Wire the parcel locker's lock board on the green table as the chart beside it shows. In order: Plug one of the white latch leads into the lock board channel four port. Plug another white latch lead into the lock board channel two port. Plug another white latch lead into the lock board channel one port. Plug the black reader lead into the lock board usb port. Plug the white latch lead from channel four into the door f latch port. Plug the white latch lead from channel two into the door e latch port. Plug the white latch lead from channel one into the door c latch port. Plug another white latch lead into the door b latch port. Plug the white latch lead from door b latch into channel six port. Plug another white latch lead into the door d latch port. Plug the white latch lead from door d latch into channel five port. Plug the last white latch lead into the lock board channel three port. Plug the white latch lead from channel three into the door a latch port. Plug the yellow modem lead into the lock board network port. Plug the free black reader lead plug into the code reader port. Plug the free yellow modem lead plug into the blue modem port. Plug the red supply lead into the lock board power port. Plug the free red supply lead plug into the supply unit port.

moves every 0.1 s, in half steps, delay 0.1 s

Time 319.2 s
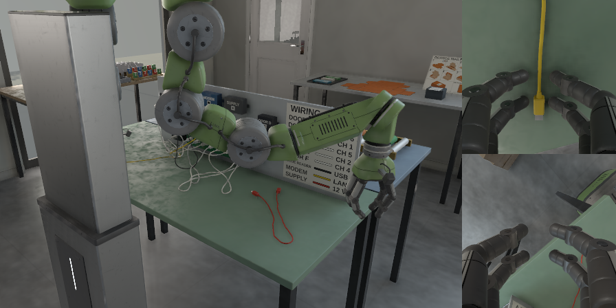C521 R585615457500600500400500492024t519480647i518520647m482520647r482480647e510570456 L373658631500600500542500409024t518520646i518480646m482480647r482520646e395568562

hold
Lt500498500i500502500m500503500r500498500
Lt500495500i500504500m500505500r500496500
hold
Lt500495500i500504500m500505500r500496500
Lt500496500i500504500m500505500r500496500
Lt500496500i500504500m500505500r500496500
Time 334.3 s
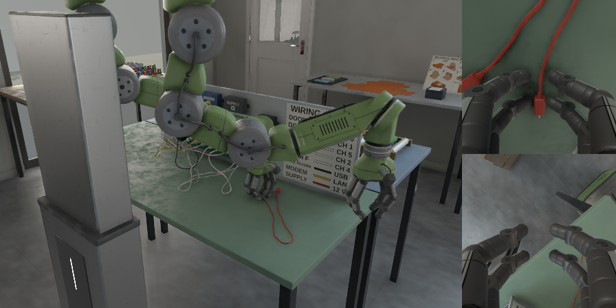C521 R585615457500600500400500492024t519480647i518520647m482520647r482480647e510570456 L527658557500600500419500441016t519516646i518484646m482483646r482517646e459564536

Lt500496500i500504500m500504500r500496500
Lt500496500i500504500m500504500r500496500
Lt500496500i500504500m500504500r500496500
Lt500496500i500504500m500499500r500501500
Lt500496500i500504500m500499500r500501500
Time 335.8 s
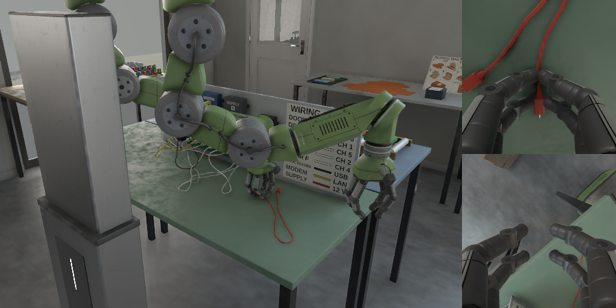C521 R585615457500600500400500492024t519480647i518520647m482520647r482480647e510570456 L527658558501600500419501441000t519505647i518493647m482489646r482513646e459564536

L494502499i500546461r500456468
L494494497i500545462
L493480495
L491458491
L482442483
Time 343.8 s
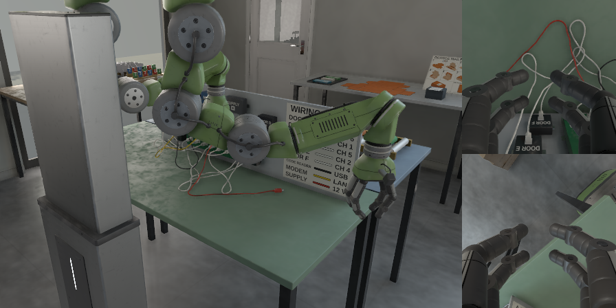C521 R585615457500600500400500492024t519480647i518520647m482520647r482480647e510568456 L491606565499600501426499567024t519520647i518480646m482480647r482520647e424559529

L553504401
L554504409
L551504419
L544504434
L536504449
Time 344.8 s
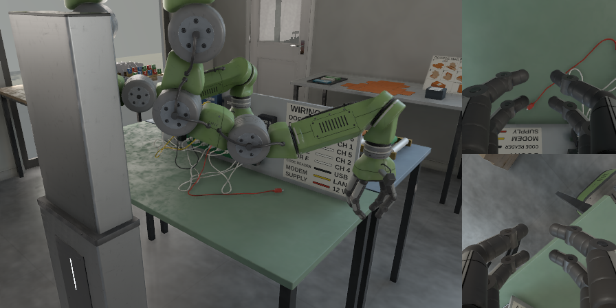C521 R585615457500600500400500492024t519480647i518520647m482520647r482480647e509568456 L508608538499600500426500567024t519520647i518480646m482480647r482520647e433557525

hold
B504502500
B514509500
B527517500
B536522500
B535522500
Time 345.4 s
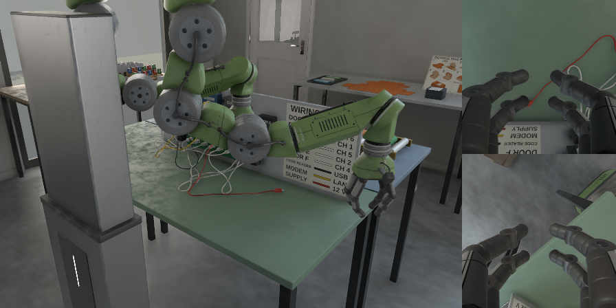C521 R586615463500600501400501492024t519480647i518520647m482520647r482480647e511568466 L509607544500600501426499567024t519520647i518480646m482480647r482520647e435557535

B526516501
B512508501
hold
hold
hold
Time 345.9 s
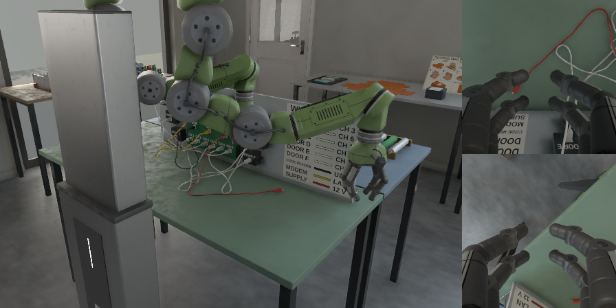C521 R588615477500600500400500491024t519480647i518520647m482520647r482480647e512568474 L511608558500600499426500567024t519520647i518480646m482480647r482520647e435557543

hold
hold
hold
hold
hold
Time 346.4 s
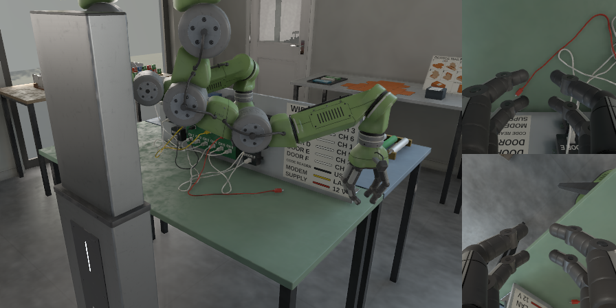C521 R588615475500600500400500492024t519480647i518520647m482520647r482480647e512568474 L511608556500600500426500567024t519520647i518480646m482480647r482520647e436557543

hold
L497498494
R498498500 L504502500500506500500
L515508507500514500500
L529514509500526500500
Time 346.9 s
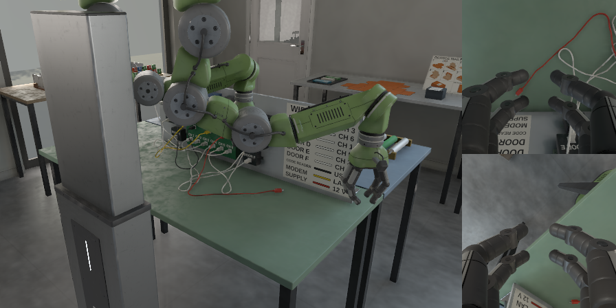C521 R588615474500600501400500492024t519480647i518520647m482520647r482480647e512568474 L511608556500600500427500568024t519520647i518480646m482480647r482520647e437557543

Re500498500 L541522508500536500500e543518506
L557528507500544498500
L569536510500548498500
L580546515502548498500
L578558523502548498500
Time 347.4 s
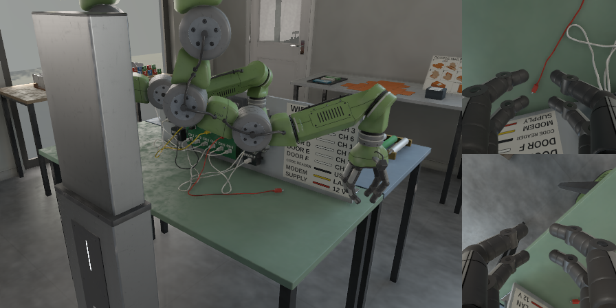C521 R588615475500600500400500492024t519480647i518520647m482520647r482480647e512568474 L524614558499600500452500588024t519520647i518480646m482480647r482520647e449561545

L561568533500542496500
L538572539500532496500
L515568531502520496500
L504558518
L499544506
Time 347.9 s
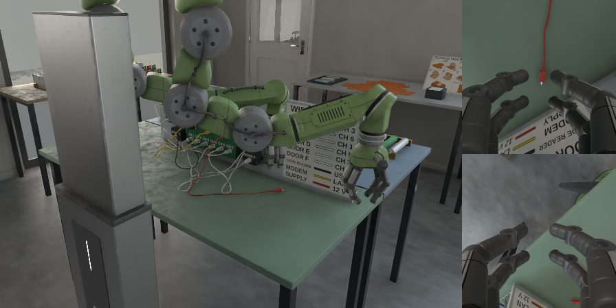C521 R589615476500600500400500492024t519480647i518520647m482520647r482480647e512568474 L538633566499600500484500599024t519520647i518480646m482480647r482520647e463564550

L498528500500500498500
L498512498
hold
hold
hold
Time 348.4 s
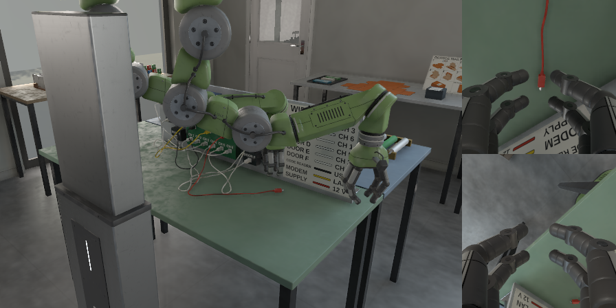C521 R588615475500600500400500492024t519480647i518520647m482520647r482480647e512568474 L538638566500600500484500599024t519520647i518480646m482480647r482520647e463565550

hold
hold
L496498500
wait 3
L498506502500502500500e506488501
L498514504500504500500e506490501
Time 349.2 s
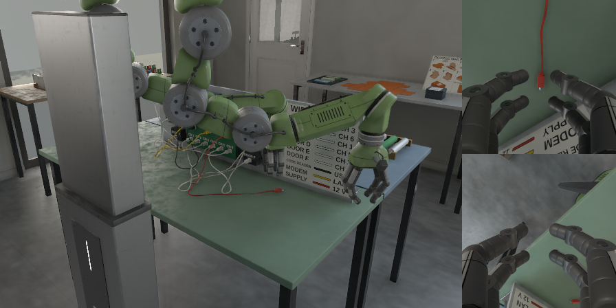C521 R588615475500600500400500492024t519480647i518520647m482520647r482480647e512568474 L538638566500600500484500599024t519520647i518480646m482480647r482520647e463565550

L496528504500504500500
L496542504500506500500
L499550506
L498558504502504500500
L496556502
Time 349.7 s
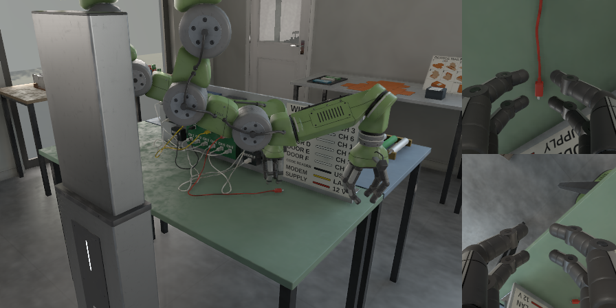C521 R588615475500600500400500492024t519480647i518520647m482520647r482480647e512567474 L538650568499600500488500599024t519520647i518480646m482480647r482520647e466566551

L498548500
L498534500500500498500
L498520500
L496508500
L496502500
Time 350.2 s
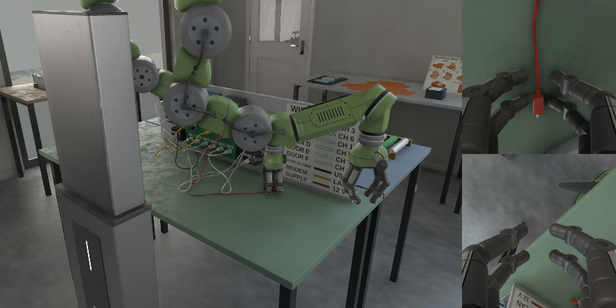C521 R588615475500600500400500492024t519480647i518520647m482520647r482480647e512567474 L539658568500600500489500599024t519520647i518480646m482480647r482520647e469566552

hold
hold
L494502499t500497500i500502500m500503500r500497500
Lt500495500i500504500m500505500r500495500
Lt500494500i500504500
Lt500494500i500504500m500505500r500495500
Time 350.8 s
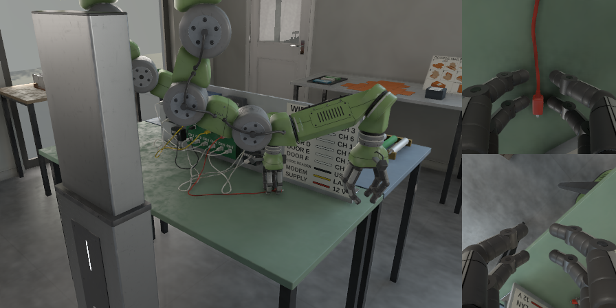C521 R588615475500600500400500492024t519480647i518520647m482520647r482480647e512567474 L539658568500600500489500599019t519517647i518482646m482482647r482517647e468566552

L494502497t500495500i500504500m500505500r500495500
Lt500495500i500504500m500505500r500495500
Lt500495500i500504500m500502500r500499500
Lt500495500i500504500m500500499
Lt500495500i500504501
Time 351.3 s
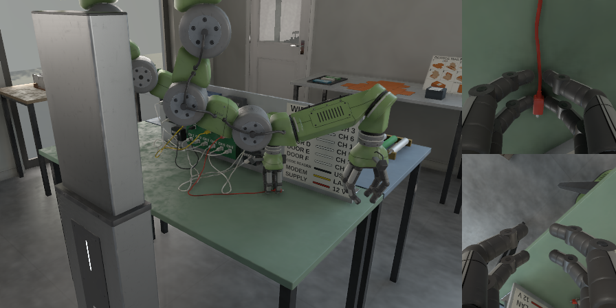C521 R588615475500600500400500492024t519480647i518520647m482520647r482480647e512567474 L539658568500600500489500599006t519510647i518488646m482486647r482514647e468566552

Lt500495500i500505500
Lt500495500i500505500
Lt500494500i500506500m500500501
hold
Lt500495499i500507499
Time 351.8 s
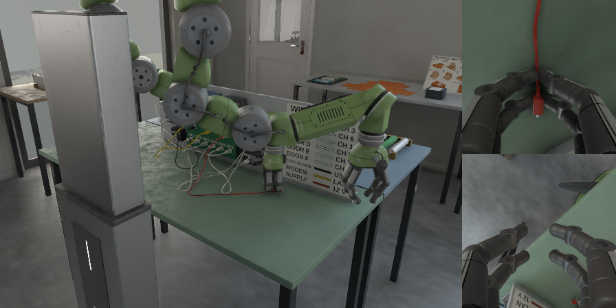C521 R588615475500600500400500492024t519480647i518520647m482520647r482480647e512567474 L539657568500600500489500599000t519505648i518491648m482485647r482514647e468566552

Lt500490495i500513494m500511496r500489496
Lt500477486i500532481m500530484r500470484
L494504501t500466476i500545465m500543470r500457470
L494502501t500464473i500548460m500546466r500455466
L494490501i500547461
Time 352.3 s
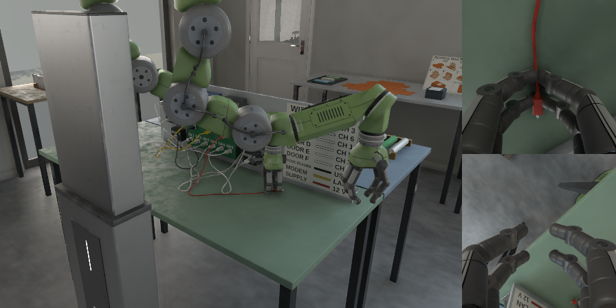C521 R588615475500600500400500492024t519480647i518520647m482520647r482480647e512567474 L539658568500600500489500599000t518502647i518492647m482487646r482511646e468566552

L494476501m500544467
L498454500
L498434498
R496498498 L497412494500496500500
L493398489500492500500
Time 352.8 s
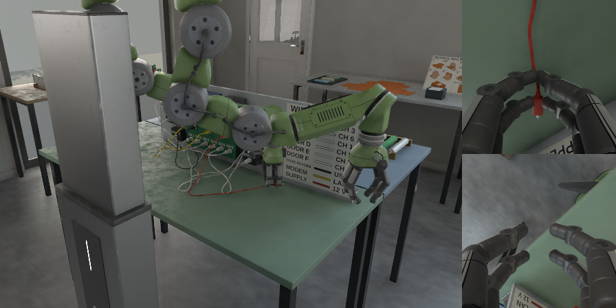C521 R588615475500600500400500492024t519480647i518520647m482520647r482480647e512567474 L538650568500600500489500599000t518502647i518492647m482488646r482511646e465566551

L490390479500486500500
L479394472498480502500
L460400477498476502500
L439410489498472502500e451488490
L422422509498468502500
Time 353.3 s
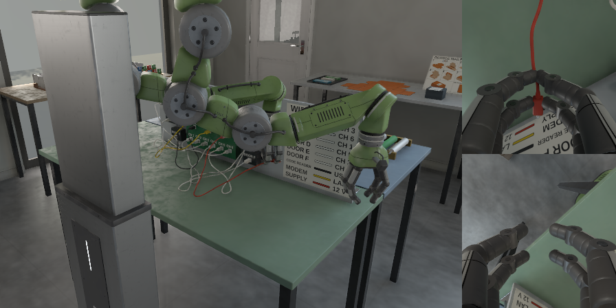C521 R588615475500600500400500492024t519480647i518520647m482520647r482480647e512567474 L533621563501600500473500596000t518502647i518492647m482488646r482511646e454561547

L416434528500468502500
L414446546500468502500
L417452556498468502500
L419460563498468502500
L420464569498468502500e459490512
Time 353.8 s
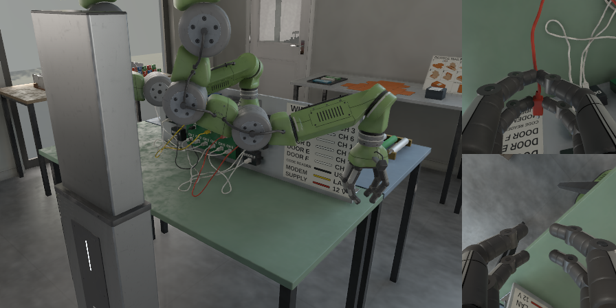C521 R588615475500600500400500492024t519480647i518520647m482520647r482480647e512567474 L514607571501600500450500587000t518502647i518492647m482488646r482511646e441558548

L420468573500468502500e465498513
Re500500500 L422470575500470502500e471506513
L425472577500474502500e475498514
L427472581502480502500
L437472586502486500500
